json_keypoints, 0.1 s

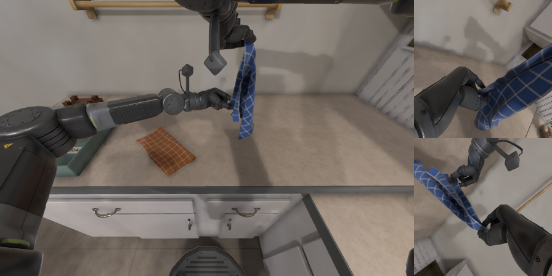R 504 -105 375, 48 -85 -19, 72 51 -47, 0, tips 15 42 123, 16 54 125, 7 45 63, -10 43 56, -22 42 51. L 541 -95 176, -20 -93 -31, -98 20 0, 8, tips 15 -30 125, 16 -63 125, 6 -44 74, -10 -40 66, -21 -39 59. Base. Head 0 42. Camera 90 0 436, 72 0 -69, 0 -100 0
{"right": {"points": [445.6, -2.0, 397.3, 496.6, -109.6, 379.6, 510.9, -99.4, 370.2], "thumb": [15.1, 41.7, 123.0], "index": [16.5, 54.4, 124.5], "middle": [6.5, 45.0, 62.7], "ring": [-10.1, 43.2, 55.9], "little": [-22.0, 42.0, 50.9]}, "left": {"points": [564.1, 16.8, 213.1, 526.8, -92.0, 176.1, 554.4, -97.7, 176.0], "thumb": [14.7, -30.3, 124.6], "index": [15.5, -63.1, 125.0], "middle": [6.3, -43.8, 74.4], "ring": [-9.8, -40.1, 65.8], "little": [-21.4, -39.2, 59.3]}, "base": [0.0, 0.0, 0.000], "head": [0.001, 0.733]}

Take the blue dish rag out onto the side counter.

{"right": {"points": [446.8, -1.6, 397.2, 497.9, -109.1, 379.3, 512.2, -98.9, 369.8], "thumb": [16.7, 54.6, 118.2], "index": [19.0, 40.1, 118.5], "middle": [6.5, 44.2, 63.1], "ring": [-10.2, 43.5, 55.7], "little": [-21.6, 42.0, 50.8]}, "left": {"points": [573.2, 12.5, 212.8, 529.4, -93.8, 175.7, 556.6, -101.3, 175.6], "thumb": [14.7, -31.0, 123.9], "index": [15.4, -63.0, 125.1], "middle": [6.3, -43.6, 74.7], "ring": [-10.6, -40.2, 65.5], "little": [-21.1, -39.2, 59.4]}, "base": [0.0, 0.2, 0.000]}
